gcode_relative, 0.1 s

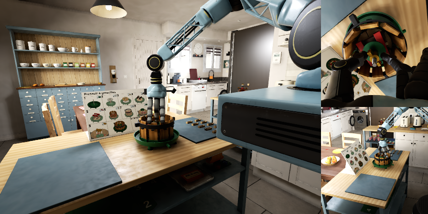R 698 -5 140, 0 0 -100, -79 61 0, 33, tips 0 -29 176, 30 126 155, 0 27 178, -30 124 158. Camera 8 475 360, 79 -58 -19, -59 -81 -2

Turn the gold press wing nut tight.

G91 G1 X0.0 Y0.0 Z0.0 A0.0 B0.0 C-9.0 S32.5
